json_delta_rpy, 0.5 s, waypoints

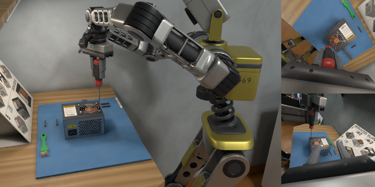R 533 -144 271, 16 93 -33, 88 2 48, 52. L 453 47 249, 0 0 -100, 81 -59 0, 29. Base. Camera 268 1058 612, 3 -92 -40, -100 -4 2

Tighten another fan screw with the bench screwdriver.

{"right": {"rotation": {"roll": 0.1, "pitch": 0.0, "yaw": 0.0}}, "left": {"position": {"x": 0.2, "y": 0.0, "z": -9.5}, "rotation": {"roll": 0.1, "pitch": 0.2, "yaw": -3.3}, "grip": 0.17}}
